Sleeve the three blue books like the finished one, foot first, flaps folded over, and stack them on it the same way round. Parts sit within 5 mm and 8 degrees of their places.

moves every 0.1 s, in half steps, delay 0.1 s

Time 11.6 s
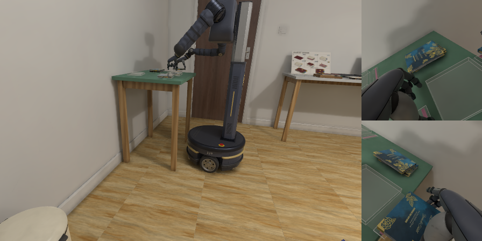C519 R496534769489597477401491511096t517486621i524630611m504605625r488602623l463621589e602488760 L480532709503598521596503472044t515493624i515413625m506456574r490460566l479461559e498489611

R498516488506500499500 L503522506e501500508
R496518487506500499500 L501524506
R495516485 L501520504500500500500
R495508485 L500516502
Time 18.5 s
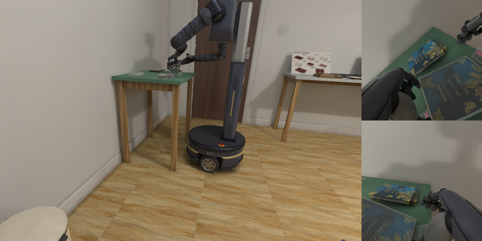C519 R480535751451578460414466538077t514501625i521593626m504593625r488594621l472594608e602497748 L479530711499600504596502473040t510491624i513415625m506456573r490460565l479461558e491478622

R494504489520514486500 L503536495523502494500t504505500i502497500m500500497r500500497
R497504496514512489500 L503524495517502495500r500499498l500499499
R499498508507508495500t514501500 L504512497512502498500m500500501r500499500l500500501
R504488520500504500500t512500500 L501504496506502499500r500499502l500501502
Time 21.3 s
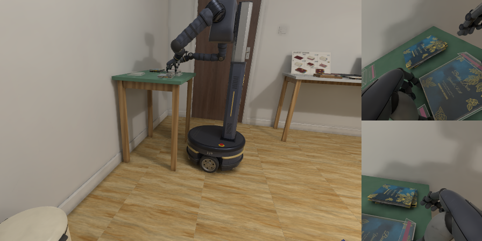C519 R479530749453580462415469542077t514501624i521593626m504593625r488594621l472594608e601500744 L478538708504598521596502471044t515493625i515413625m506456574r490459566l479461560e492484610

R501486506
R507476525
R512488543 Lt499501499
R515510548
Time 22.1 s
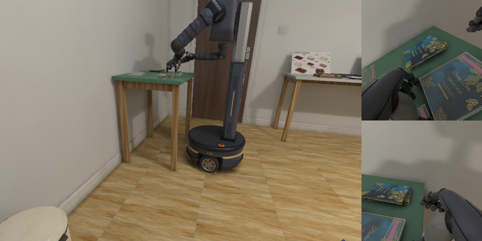C519 R481533756453580462414469541078t515500624i521593626m504593625r488594621l472594608e602497749 L478538708504598521596502471044t515494624i515413625m506456574r490459566l479461560e492484610

R496506487
hold
hold
hold
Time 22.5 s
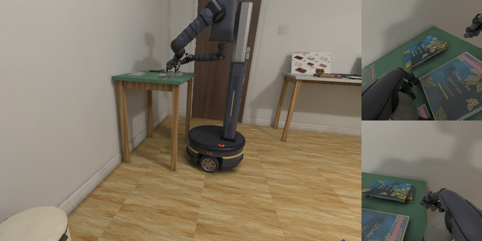C519 R480535754453580462414469541078t515500624i521593626m504593625r488594621l472594608e601498747 L478538708504598521596502471044t515494624i515413625m506456574r490459566l479461560e492484610

R499500492 L503502504
R497500486 L503502508e497496509
R494500481 L504502513t500501500
R494498479 L505502515i499500500
R495492483 L506492513t503500500
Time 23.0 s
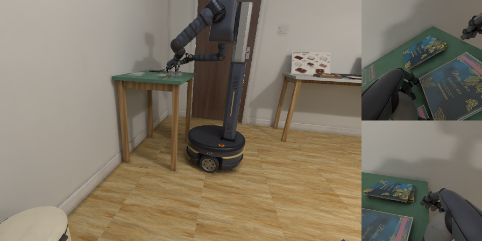C519 R479535751453580463414469541078t511500624i521593626m504593625r488594621l472594608e601499745 L478538709504598520596502472045t512495624i514412625m506456574r490459566l479461560e492483612

R496484489t506500501 L506482511t505500501i501501501
R497474492t510500501 L504470509t506500501i502501501
R499472492t513501502 L505468507i503501501
R501482492t515501502 L505476505t505498500i503502500
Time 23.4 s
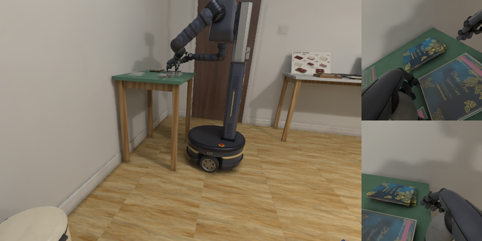C519 R479532750453580463414469541078t506500623i521593626m504593625r488594621l472594608e601499745 L478536710504598520596502472045t512495624i513412625m506456574r490459566l479461560e491483612

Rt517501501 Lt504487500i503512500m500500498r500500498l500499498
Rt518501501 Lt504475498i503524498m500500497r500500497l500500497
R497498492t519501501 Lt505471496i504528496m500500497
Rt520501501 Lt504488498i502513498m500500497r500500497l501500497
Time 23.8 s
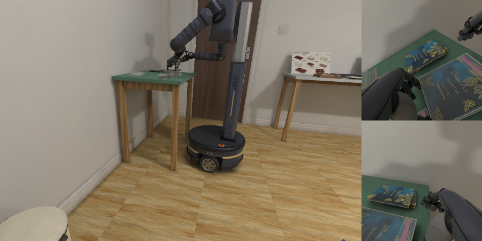C519 R479530750453580463414469540078t508500624i521593626m504593625r488594621l472594608e601499745 L478533709503598520596502472030t512484624i514421625m506456572r490459564l479461558e491482612

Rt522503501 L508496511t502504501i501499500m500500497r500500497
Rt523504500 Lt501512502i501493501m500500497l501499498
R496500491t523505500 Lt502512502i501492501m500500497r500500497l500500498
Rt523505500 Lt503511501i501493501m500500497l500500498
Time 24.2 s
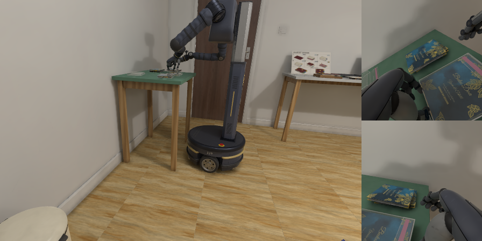C519 R479529751454581463414469540079t510499624i521593626m504593625r488594621l472594608e601499746 L477533709503598520596503473018t512475623i514427625m506456568r491460561l479461555e491482612

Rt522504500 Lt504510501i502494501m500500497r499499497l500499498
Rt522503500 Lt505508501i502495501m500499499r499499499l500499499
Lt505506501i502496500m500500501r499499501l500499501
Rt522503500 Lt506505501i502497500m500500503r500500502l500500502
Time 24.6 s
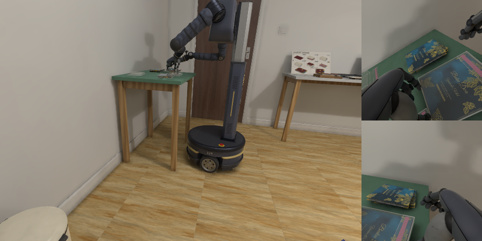C519 R479529751454581463414469540077t513501624i521593626m504593625r488594621l472594608e601499746 L477534709503598519596503472033t509486624i513419625m506456565r490459558l479460553e491482612

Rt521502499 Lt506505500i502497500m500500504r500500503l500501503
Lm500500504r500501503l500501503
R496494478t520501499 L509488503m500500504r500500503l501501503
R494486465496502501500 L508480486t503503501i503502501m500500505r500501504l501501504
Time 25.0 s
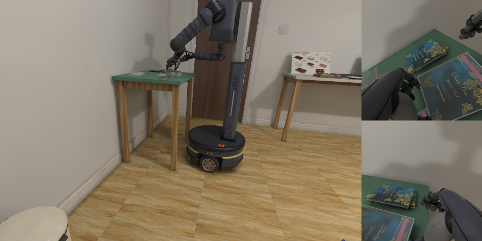C519 R479529751454581463414469540078t519500624i521593626m504593625r488594621l472594608e601499746 L477533709503598520596503472042t512491624i512410625m506456569r490459562l478460556e491482612

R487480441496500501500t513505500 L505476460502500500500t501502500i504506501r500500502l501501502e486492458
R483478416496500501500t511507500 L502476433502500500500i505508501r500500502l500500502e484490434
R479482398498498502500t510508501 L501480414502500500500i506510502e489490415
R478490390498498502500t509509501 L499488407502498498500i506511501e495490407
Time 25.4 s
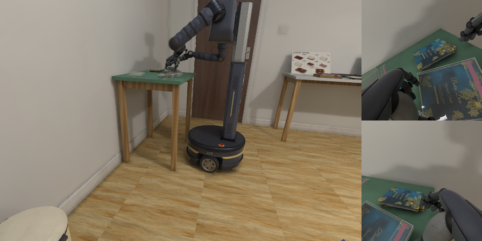C519 R478526740455581461413470538082t522496624i521593626m504593625r488594621l472594608e600502740 L477530700502598520597503475047t515494624i512406624m506456574r490460565l479461559e488481603

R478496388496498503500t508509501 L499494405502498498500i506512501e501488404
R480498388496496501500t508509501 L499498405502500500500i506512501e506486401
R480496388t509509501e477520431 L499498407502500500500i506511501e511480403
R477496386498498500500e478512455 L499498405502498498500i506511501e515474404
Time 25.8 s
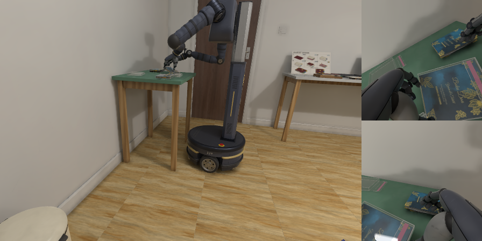C519 R474525716457581460411469534079t516499624i521593626m504593625r488594621l472594608e594508724 L475529675501598520598503479045t515494624i514412625m506456574r490460566l479461560e489477577

R477496386496496503500t512508500e475506474 L499496405502498500500e519468403
R479496386496496503500e472506479 L499498405502500500500e525464404
R481498386496496501500e467504477 L497498407502500498500e528458408
R479496386496496501500e461502477 L497496407502498498500e533452413
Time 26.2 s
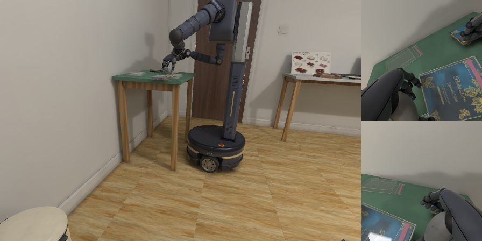C519 R470525697458581458410469531077t513501624i521593626m504593625r488594621l472594608e590509722 L473529655500598520599503483043t515494624i515415625m506456574r490460566l479461560e493472561

R479496386t515506500e457502475 L499496407502498500500i504506500e538446416
R481496386496498503500e460504459 L497498407502498500500
R481498386496496503500t516505501e466506435 L497500407502500500500i504505500
R481498386496496501500 L497498407504500499500i504505501
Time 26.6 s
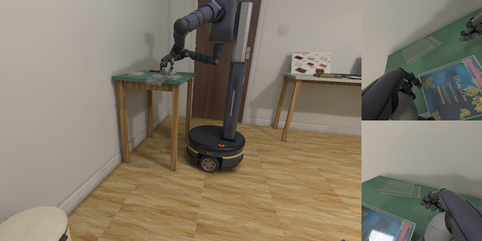C519 R466525674460581457409469527075t513502624i521593626m504593625r488594621l472594608e582509718 L471529633499598520599503488043t515494624i515415625m506456574r490460566l479461560e501461542

R484502401496498501500t516504501 L499502419504500497500i504504501
R488504423496498501500e482500448 L500506435502500500500
R491506453e484498479 L501508461
R494504481t514504500e491498497 L501504486
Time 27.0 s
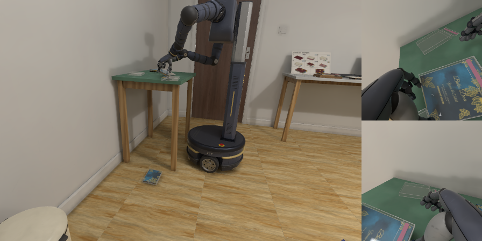C519 R463526654462581455408469523076t516501625i521593626m504593625r488594621l472594608e575509706 L469530612499598520600503491044t515494624i516413626m506456574r490460566l479461560e511447529

R499502494t512504500e498500502 L502502502i503505500
hold
R499498494t509503500
Rt508502500 Li502503500
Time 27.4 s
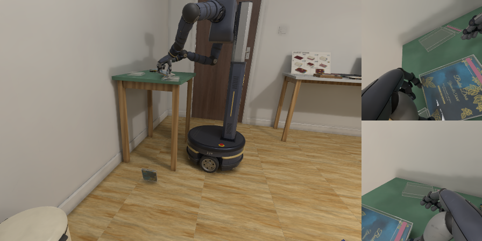C519 R463527654462580455408469524076t519502625i521593626m504593625r488594621l472594608e574509707 L469531611499598520600503491043t515494624i516415626m506456574r490460566l479461560e511447529

Rt507502500 L503498508i502502500
Rt507502499 Li501502500
Rt506502500 Li501502500
Rt505502500
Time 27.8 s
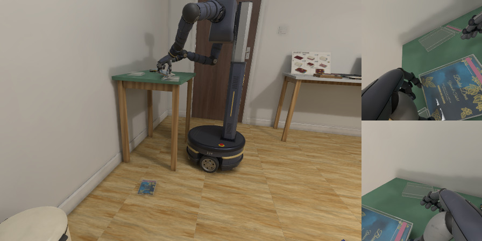C519 R463527653462580454408469524077t519501624i521593626m504593625r488594621l472594608e574509707 L469531611499598520600503491043t515494624i516414625m506456574r490460566l479461560e511447529

R500500498 L504498509i502502500
R501500504t504502500 L505498515
R504500513t504501500 L506496523i501501501
R507498525 L508496533
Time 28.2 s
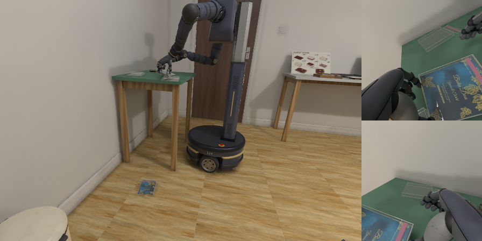C519 R463527654462580454408469524077t517501624i521593626m504593625r488594621l472594608e574509708 L470531612499598520600503491044t515494624i516413625m506456574r490460566l479461560e511447529

R508498533t504502500 L510498543
R508500535 L510498545502502498500
R506502535t503501500 L508498545501502496500
R504506534 L504500544498502490500
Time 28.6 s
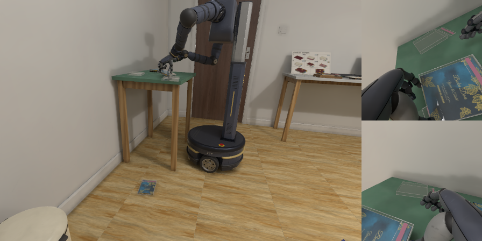C519 R464527662461580454408469524077t517501624i521593626m504593625r488594621l472594608e577509713 L471531619500598521600502491044t515494624i515412626m506456574r490460566l479461560e508452532

R501510530t503501501 L501506538497502484500
R496516523 L493510530496502476500i502503499
R492520514 L489512520495502470500
R493520505 L486510515495502470500
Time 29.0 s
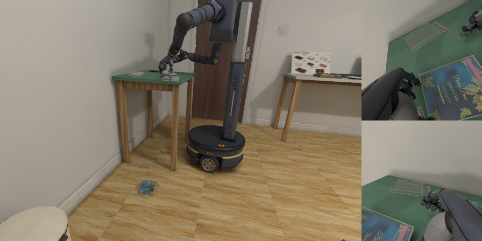C519 R464530668461580454408469524078t516500625i521593626m504593625r488594621l472594608e578509718 L471533626514597518599487491044t515494624i516414625m506456574r490460566l479461560e503457538

R495518505t499501500 L487510504493500475500i499499500e473494521
R499512506t496500500 L491504494495500485500i499498500
R500512510 L494502487499502494500i499497500
R504512513500502502500t494499500 L492502477502504502500
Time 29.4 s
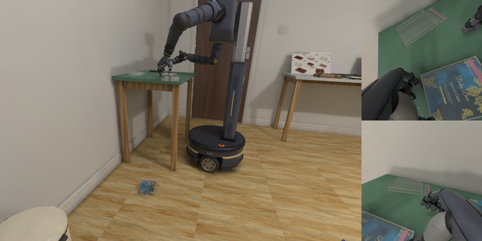C519 R464532669461580454408470525076t519501625i521593626m504593625r488594621l472594608e577508719 L470534626529595514596472491043t515494624i516414625m506456574r490460566l479461560e498456542

R511510514500506502500t495499499 L491504475504506509500
R516508507500512500500t498499499 L497506482506510519500
R518506501500516500500t501500500 L501510492509514525500
R520506496500516502500 L501514496509516529500
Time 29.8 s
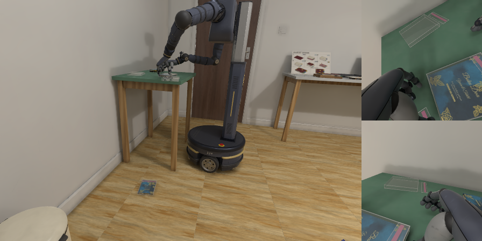C519 R466534671459580456410470530078t514500624i521593626m504593625r488594621l472594608e581509717 L468536622521597516597482484044t515494624i515412625m506456574r490460566l479461560e502454538

R518508499502516500500 L502516498509516529500
R514508499502512500500 L502512500508512523500
R510504498500508500500e514502479 L500506500505508515500
hold
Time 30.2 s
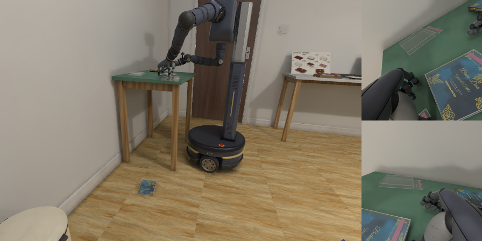C519 R469535671454580461413469539077t515501625i521593626m504593625r488594621l472594608e588511707 L468538621505598520596501473044t515494624i515412625m506456574r490460566l479461560e506455535

R500502500500502500500
L500502500
Rt500499499 L500502500
R502502500 L500502502
